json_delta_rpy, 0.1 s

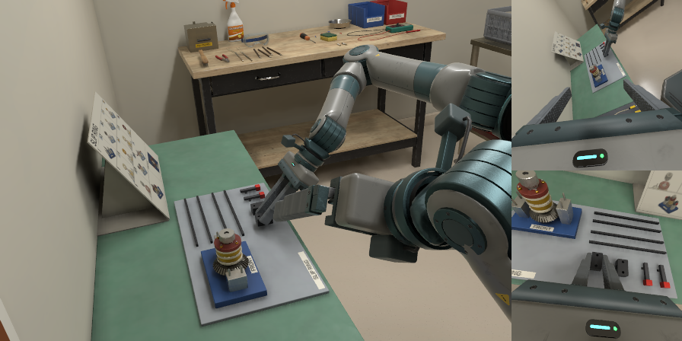R 521 -474 37, 68 -9 -73, -12 -99 0, 26. L 615 22 348, 2 -82 -57, -88 25 -40, 128. Base. Camera 863 439 685, -30 -83 -47, -92 38 -8

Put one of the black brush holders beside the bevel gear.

{"right": {"position": {"x": 13.1, "y": 8.2, "z": 14.3}, "grip": 0.14}}
